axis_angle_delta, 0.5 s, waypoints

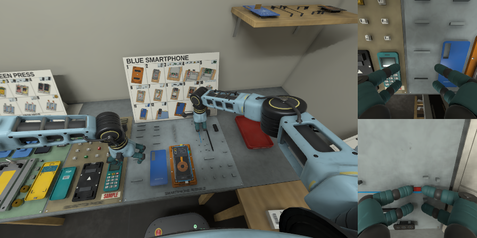R 566 -183 -5, 0 -10 -100, 100 -4 0, 13, tips 18 -15 109, 19 15 109, -19 15 109, -19 -14 109. L 380 157 75, 0 0 -100, -1 -100 0, 60, tips 19 38 120, 19 -38 120, -19 -38 120, -19 38 120. Base. Head -8 50. Camera 130 -10 602, 64 -8 -77, -13 -99 0

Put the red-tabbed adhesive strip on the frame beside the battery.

right position: 0.0 0.0 -0.1; rotation: -0.90 0.44 0.01 0.1; gripper: 0.0; thumb: 0.0 0.9 0.1; index: 0.0 -0.9 0.1; middle: 0.0 -0.9 0.0; ring: 0.0 0.9 0.0
left position: 0.0 0.0 0.0; rotation: 0.93 0.36 -0.04 0.1; gripper: 6.0; thumb: 0.0 0.0 0.0; index: 0.0 0.0 0.0; middle: 0.0 0.0 0.0; ring: 0.0 0.0 0.0
base: 0.0 0.0 0.0
